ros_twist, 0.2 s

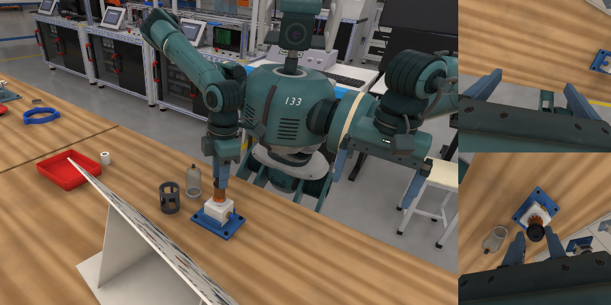R 379 7 139, 0 0 -100, 57 82 0, 36. L 347 319 244, 0 0 -100, 0 -100 0, 110. Base. Camera 852 328 560, -72 -46 -52, -56 82 6

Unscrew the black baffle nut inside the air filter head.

right_twist: {linear: {x: 0.000, y: 0.000, z: 0.000}, angular: {x: 0.00, y: 0.00, z: -0.48}}
right_gripper: {position: 0.002}
left_twist: {linear: {x: 0.000, y: 0.000, z: 0.000}, angular: {x: 0.00, y: 0.00, z: 0.00}}
left_gripper: {position: 0.110}
cmd_vel: {linear: {x: 0.000, y: 0.000}, angular: {z: 0.00}}
